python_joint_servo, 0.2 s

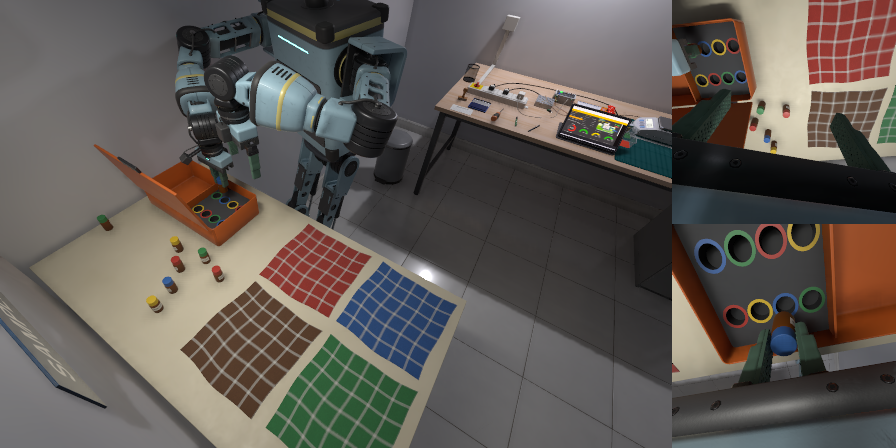R joints 98 -2 -112 74 97 -69 55, 439 52 136, 0 -1 -100, 33 -94 1, 26. L joints 103 52 -83 107 -83 101 -124, 423 264 343, 0 0 -100, 0 100 0, 110. Torso joints 519. Base. Camera 659 898 831, -45 -50 -74, -78 62 6
right.servo_j([1.702, -0.028, -1.962, 1.300, 1.692, -1.210, 0.966])
right.gripper.move(0.026)
left.servo_j([1.802, 0.906, -1.442, 1.861, -1.440, 1.758, -2.169])
left.gripper.move(0.110)
torso.move(0.519)
base.move(0.000, 0.000, 0.000)

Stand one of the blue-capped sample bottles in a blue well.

right.servo_j([1.656, -0.038, -1.979, 1.261, 1.660, -1.184, 0.952])
right.gripper.move(0.022)
left.servo_j([1.803, 0.907, -1.441, 1.862, -1.440, 1.758, -2.168])
